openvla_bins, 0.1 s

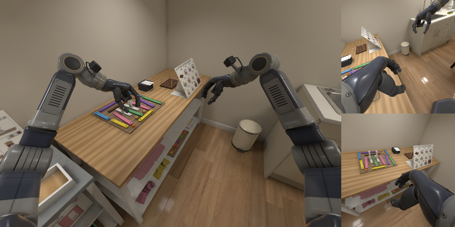R 166 -69 580, -42 76 49, -23 -62 75, 40, tips 15 19 124, 23 74 125, 6 74 125, -10 40 66, -21 39 60. L -163 -29 537, 38 87 33, -60 50 -62, 39, tips 15 -19 124, 24 -74 125, 6 -74 125, -10 -41 66, -21 -39 60. Base. Head 0 37. Camera 632, 0 -79 -61

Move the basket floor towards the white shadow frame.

116 122 138 127 115 133 88 128 132 127 128 126 128 128 126 127 128 128 127 128 128 127 138 127 130 125 149 128 92 128 126 128 128 129 128 128 129 128 128 128 128 128 128 128 128 128 128 128 128
